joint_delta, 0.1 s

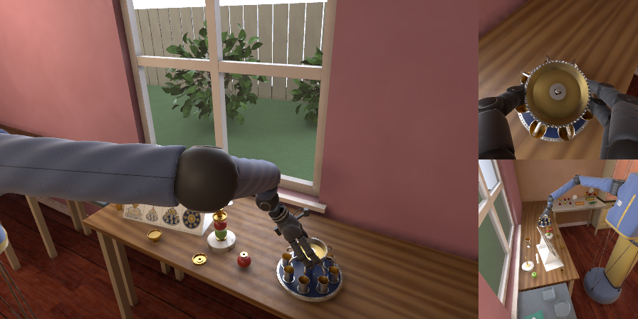R joints 89 69 -117 86 -53 -32 -108, 770 -805 119, 30 -48 -82, -84 -54 2, 98, tips 0 -62 177, 15 60 178, -15 55 178. Torso joints 868. Base. Camera -63 -1069 898, 75 49 -44, 53 -85 -4

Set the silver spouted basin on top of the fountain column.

R500500500501501501500485t500507500i500491500m500493500 B500500500
